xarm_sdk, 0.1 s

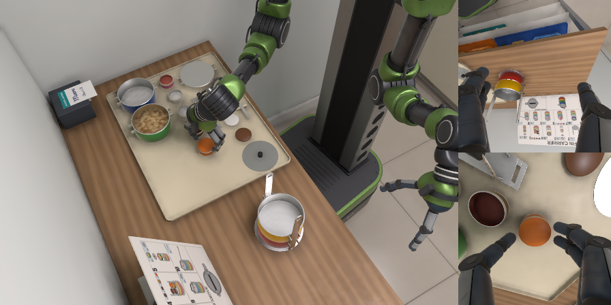R 524 -73 54, 0 2 -100, -39 92 2, 56, tips 0 -37 146, 12 36 147, -12 36 147. L 343 477 203, 38 -19 -91, 45 89 0, 126, tips 0 75 145, 12 -74 147, -12 -74 147. Base. Camera 879 571 1139, -30 -44 -85, -79 62 -4
right.set_servo_cartesian([523.8, -72.6, 54.4, 179.1, 0.3, -157.0])
right.set_gripper_position(377)
right.move_thumb(0.0, -37.0, 145.9)
right.move_index(11.5, 35.8, 146.7)
right.move_middle(-11.5, 36.1, 146.9)
left.set_servo_cartesian([342.5, 476.8, 203.4, 180.0, 25.0, 153.0])
left.set_gripper_position(850)
left.move_thumb(0.0, 75.2, 145.4)
left.move_index(11.5, -74.1, 146.5)
left.move_middle(-11.5, -74.1, 146.5)
base.move(0.0, 0.0, 0.0)

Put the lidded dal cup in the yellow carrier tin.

right.set_servo_cartesian([523.9, -71.8, 44.1, 179.1, 0.2, -156.9])
right.set_gripper_position(378)
right.move_thumb(0.0, -36.5, 145.8)
right.move_index(11.5, 36.2, 146.7)
right.move_middle(-11.5, 36.7, 147.0)
left.set_servo_cartesian([342.6, 476.6, 203.4, 179.9, 25.0, 153.0])
base.move(-0.1, -0.1, 0.0)
